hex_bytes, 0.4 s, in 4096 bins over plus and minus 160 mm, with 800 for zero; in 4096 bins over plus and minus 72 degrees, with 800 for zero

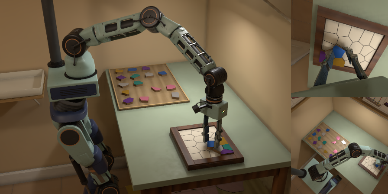R 244 850 1226, 0 100 -1, -65 1 76, 44. Base. Camera 907, -1 47 89, 100 3 0

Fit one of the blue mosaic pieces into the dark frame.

7F47FC8017F27FD80092B800800800
